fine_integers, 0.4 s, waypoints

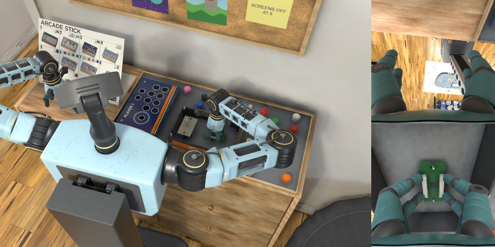R 423 -240 40, 2 0 -100, 99 -10 2, 31, tips 19 -23 130, 19 23 131, -19 24 131, -19 -23 130. L 331 356 160, 0 0 -100, 0 -100 0, 112, tips 19 66 131, 19 -66 131, -19 -66 131, -19 66 131. Base. Camera -392 -354 1227, 57 17 -81, 26 -96 -1
42264,-23962,3999,23217,20995,187,3054,1859,-2337,12988,1857,2337,13051,-1857,2376,13062,-1857,-2301,13033,33104,35568,16016,31404,6,-36,11170,1860,6608,13105,1857,-6614,13101,-1857,-6614,13101,-1857,6610,13103,0,0,0

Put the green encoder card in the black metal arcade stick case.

42292,-23978,3857,23218,21014,179,3554,1859,-2695,13000,1857,2677,13053,-1857,2709,13064,-1857,-2650,13038,33084,35559,16026,31413,6,-23,11170,1860,6612,13103,1857,-6615,13100,-1857,-6615,13100,-1857,6616,13100,-7,-9,-1
